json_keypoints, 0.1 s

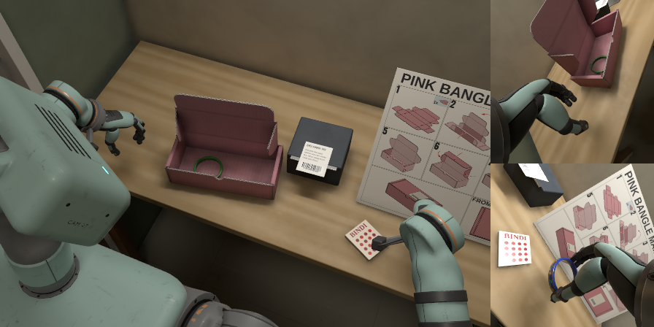R 447 -427 877, 2 -18 -98, 99 14 0, 60, tips 13 0 106, 17 73 105, 3 73 105. L 417 190 883, -8 3 -100, -90 43 8, 40, tips 13 -13 104, 18 -66 105, 4 -66 105. Base. Camera -44 -327 1743, 49 26 -83, 40 -92 -5
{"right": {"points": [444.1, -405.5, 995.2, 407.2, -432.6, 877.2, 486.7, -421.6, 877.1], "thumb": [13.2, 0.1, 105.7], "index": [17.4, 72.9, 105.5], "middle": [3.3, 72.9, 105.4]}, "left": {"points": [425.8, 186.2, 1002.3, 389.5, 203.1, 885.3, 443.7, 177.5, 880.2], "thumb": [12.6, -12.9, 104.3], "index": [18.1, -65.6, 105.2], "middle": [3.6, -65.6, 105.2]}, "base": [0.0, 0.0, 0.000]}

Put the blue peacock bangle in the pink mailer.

{"right": {"points": [442.0, -354.9, 995.0, 415.8, -383.7, 876.8, 478.5, -365.9, 876.6], "thumb": [13.0, 11.6, 106.2], "index": [17.6, 64.9, 105.2], "middle": [3.5, 69.3, 105.2]}, "left": {"points": [425.8, 186.5, 1002.2, 389.6, 203.1, 885.1, 443.6, 177.6, 880.1], "thumb": [12.5, -12.5, 104.2], "index": [18.1, -65.5, 105.2]}, "base": [0.2, -0.1, 0.000]}
